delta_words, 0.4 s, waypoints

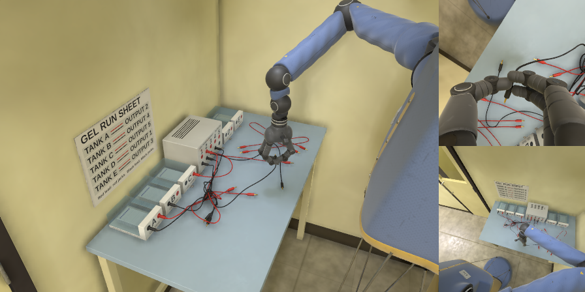R 213 868 1179, 0 100 -1, -98 0 -17, 0, tips 0 -11 159, 15 1 158, -15 11 161. Base. Camera 1016, -1 55 83, 100 2 0

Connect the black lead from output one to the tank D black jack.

R left 31 down 21 away 99 cw 29t500506496i500497499m500493497 B500500500
